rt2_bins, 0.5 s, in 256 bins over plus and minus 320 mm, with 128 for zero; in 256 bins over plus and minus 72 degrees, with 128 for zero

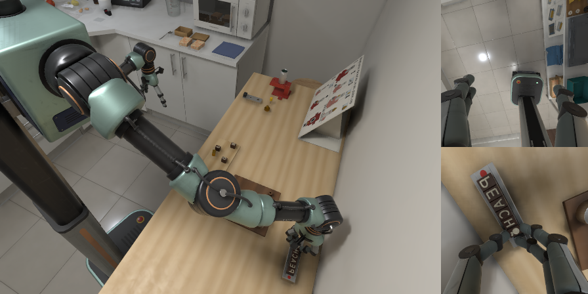R 322 -707 946, -2 3 -100, 13 99 2, 11, tips 0 -16 145, 12 16 147, -12 8 144. L 474 185 989, 0 0 -100, 0 -100 0, 126, tips 0 75 145, 12 -74 147, -12 -74 147. Base. Camera -91 -688 1789, 51 40 -76, 65 -76 3

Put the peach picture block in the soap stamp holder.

0 128 128 128 128 128 128 215 128 123 129 128 135 130 128 130 128 128 128 128 128 128 128 0 128 128 128 128 128 128 128 128 128 128 128 128
